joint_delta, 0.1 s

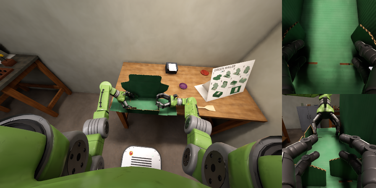R joints 19 9 46 9 127 -131 20, 502 -94 94, 3 100 -6, 100 -3 0, 39, tips 18 -27 147, 18 27 147, -18 28 147, -18 -28 146. L joints 13 -14 74 24 77 -114 25, 494 128 37, 1 -65 -76, -100 -2 0, 94, tips 19 55 147, 18 -54 147, -18 -55 147, -18 56 147. Torso joints 723. Base. Camera 97 7 759, 56 5 -82, 9 -100 0

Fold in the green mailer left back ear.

R498525457495497502476501t500500500i500500500m500511501r500503499 L486505496499495511505511t500507499i500492500m500494500r500505500 T499 B500500500
